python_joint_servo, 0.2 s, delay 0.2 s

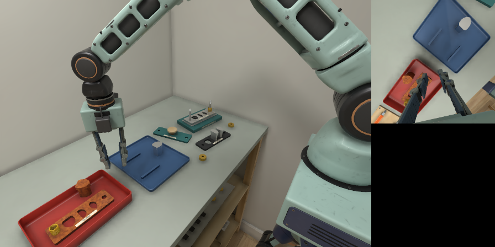R joints -11 45 21 88 -19 51 75, 536 230 111, -1 -1 -100, -60 -80 1, 33. Torso joints 432. Base. Camera 98 471 514, 51 -68 -52, -80 -61 1
arm.servo_j([-0.186, 0.789, 0.360, 1.528, -0.328, 0.897, 1.304])
arm.gripper.move(0.033)
torso.move(0.432)
base.move(0.000, 0.000, 0.000)

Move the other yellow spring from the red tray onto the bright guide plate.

arm.servo_j([-0.346, 0.920, 0.403, 1.306, -0.385, 0.999, 1.295])
base.move(0.000, 0.000, -0.001)
